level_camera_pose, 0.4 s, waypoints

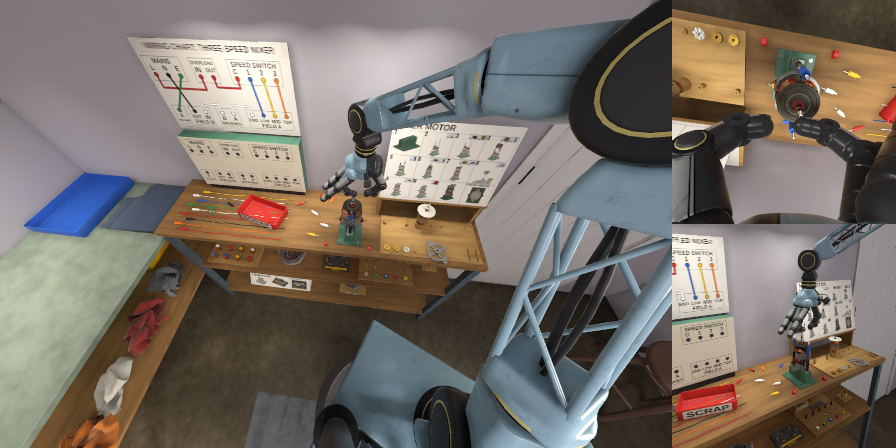R 82 574 538, 0 100 -1, -100 0 2, 21, tips 0 -24 158, 30 125 157, 0 21 160, -30 121 161. Camera 806, 0 81 58, 100 0 0
R521644384500600499400500502021t500500500i500500500m500500500r500500500

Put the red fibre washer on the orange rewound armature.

R514654386500600500401500513021i500499501r500503497
